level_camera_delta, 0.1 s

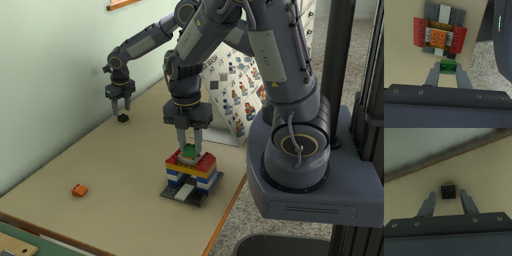R -321 592 1224, -15 98 13, 64 0 77, 48. L -37 474 739, 0 100 0, 93 0 -37, 30. Base. Camera 639, -4 49 87, 100 7 0

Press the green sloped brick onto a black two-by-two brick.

R499501500500500500500 L505555481499511500470 B500500500
